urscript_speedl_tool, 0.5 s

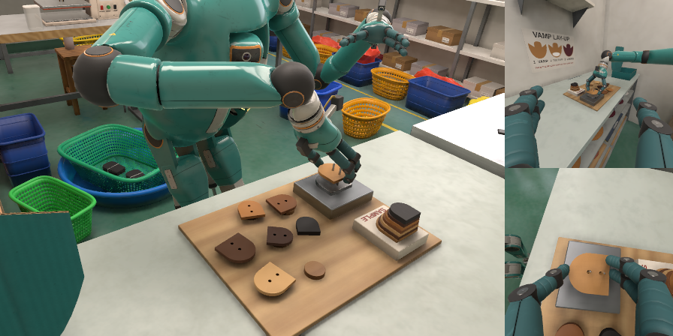R 181 409 682, 47 82 33, 70 -12 -70, 53, tips 0 -36 146, 12 32 146, -12 36 147. L 316 250 1018, -29 7 -95, -95 4 29, 126, tips 0 75 145, 12 -74 147, -12 -74 147. Base. Camera 482, 3 52 85, 100 -5 0

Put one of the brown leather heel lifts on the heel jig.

speedl(in_tool([-0.021, -0.004, 0.028, 0.00, 0.00, 0.00]), a=5) # right
rq_move(145) # right
set_thumb([0.000, -0.008, 0.001]) # right
set_index([0.000, 0.002, 0.000]) # right
set_middle([0.000, 0.010, 0.001]) # right
speedl(in_tool([0.000, 0.000, 0.000, 0.00, 0.00, 0.00]), a=5) # left
rq_move(0) # left
set_thumb([0.000, 0.000, 0.000]) # left
set_index([0.000, 0.000, 0.000]) # left
set_middle([0.000, 0.000, 0.000]) # left
set_base([0.000, 0.000, 0.000])
